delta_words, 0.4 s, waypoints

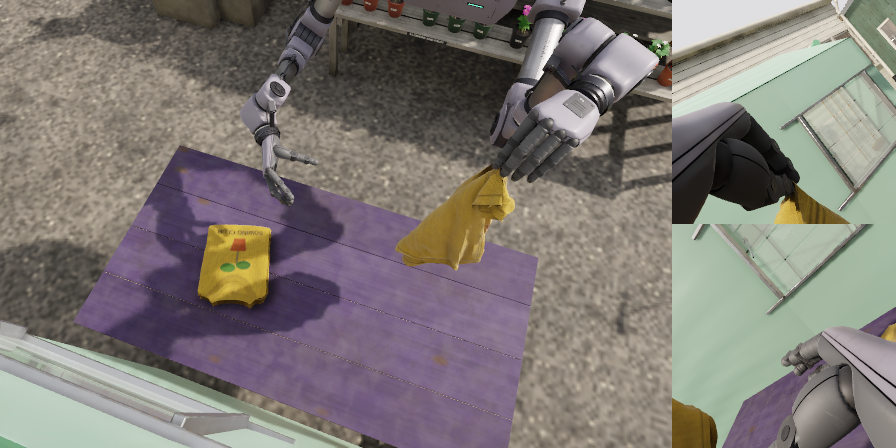R -73 896 523, 86 18 -48, -49 0 -87, 96, tips 15 -12 123, 26 105 124, 5 106 125, -16 106 122, -40 102 103. L 260 538 344, -53 71 -46, 54 70 46, 0, tips 12 -45 124, 21 -51 126, 5 -50 127, -11 -47 122, -28 -49 110. Base. Camera 1138, 1 91 41, 100 -1 0

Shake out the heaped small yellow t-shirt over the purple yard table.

R right 2 down 1 near 1 tipaway 0t500500500i500500500m500500500r500500500l500500500 L right 1 near 1 tipaway 0 open 1t509463478i498524488m500515491r500499500l500499500 B500571501
